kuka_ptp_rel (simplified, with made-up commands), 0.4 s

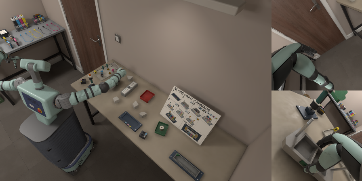R joints 90 60 -90 49 -64 93 57, 602 -311 39, 0 0 -100, -5 100 0, 61, tips 13 4 105, 17 77 106, 3 78 105. L joints -48 64 99 124 145 -113 41, 221 496 254, 0 0 -100, -100 0 0, 81, tips 13 10 103, 18 -89 104, 3 -90 105. Torso joints 193. Base. Camera -381 -1123 1314, 58 33 -74, 48 -88 -1

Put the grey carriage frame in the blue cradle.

R: PTP_REL {A1 4.74, A2 6.12, A3 -3.46, A4 1.87, A5 -5.66, A6 15.16, A7 -16.55}
R: GRIP(46.7)
R: SET_index({index_x 0.6, index_y -1.3, index_z 0.3})
L: PTP_REL {A1 -0.04, A2 0.08, A3 0.03, A4 0.07, A5 -0.03, A6 0.04, A7 0.10}
